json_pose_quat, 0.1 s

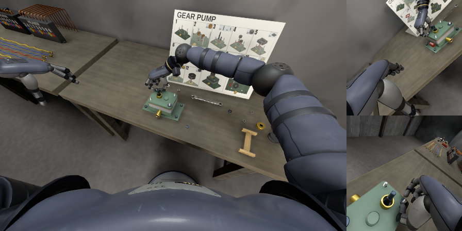R 550 98 944, -15 13 -98, 10 99 11, 10, tips 18 29 107, 18 63 108, 6 45 65, -10 43 57, -22 42 52. L 400 399 1093, 0 0 -100, -87 50 0, 96, tips 15 12 123, 21 -106 124, 4 -106 125, -13 -107 122, -28 -104 102. Base. Head 1 58. Camera 119 2 1404, 52 1 -85, 2 -100 0
{"right": {"position": [0.550, 0.098, 0.944], "rotation": [0.078, -0.047, -0.994, -0.059], "gripper": 0.010, "thumb": [0.018, 0.029, 0.107], "index": [0.018, 0.063, 0.108], "middle": [0.006, 0.045, 0.065], "ring": [-0.010, 0.043, 0.057], "little": [-0.022, 0.042, 0.052]}, "left": {"position": [0.400, 0.399, 1.093], "rotation": [0.000, 0.502, -0.865, 0.002], "gripper": 0.096, "thumb": [0.015, 0.012, 0.123], "index": [0.021, -0.106, 0.124], "middle": [0.004, -0.106, 0.125], "ring": [-0.013, -0.107, 0.122], "little": [-0.028, -0.104, 0.102]}, "base": [0.000, 0.000, 0.000], "head": [0.023, 1.019]}

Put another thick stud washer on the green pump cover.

{"right": {"position": [0.549, 0.098, 0.949], "gripper": 0.016, "thumb": [0.017, 0.025, 0.107], "index": [0.017, 0.069, 0.107], "middle": [0.006, 0.044, 0.070], "ring": [-0.010, 0.043, 0.061], "little": [-0.021, 0.040, 0.056]}}
